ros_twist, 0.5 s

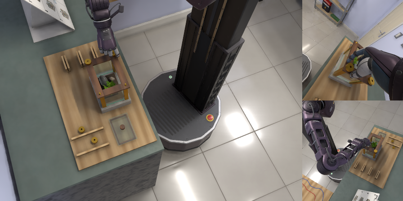R 363 -119 1040, -1 0 -100, 42 91 0, 9, tips -2 25 105, 27 55 106, 6 38 58, -8 34 52, -18 34 47. Base. Camera 697 476 2066, -28 -31 -91, -77 64 2

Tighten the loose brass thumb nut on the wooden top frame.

twist: {linear: {x: 0.000, y: 0.000, z: 0.000}, angular: {x: 0.00, y: 0.00, z: 0.00}}
gripper: {position: 0.000}
thumb: {thumb_x: 0.023, thumb_y: 0.014, thumb_z: -0.002}
index: {index_x: -0.015, index_y: -0.016, index_z: -0.005}
middle: {middle_x: 0.000, middle_y: 0.000, middle_z: 0.000}
ring: {ring_x: 0.000, ring_y: 0.000, ring_z: 0.000}
little: {little_x: 0.000, little_y: 0.000, little_z: 0.000}
cmd_vel: {linear: {x: 0.000, y: 0.000}, angular: {z: 0.000}}
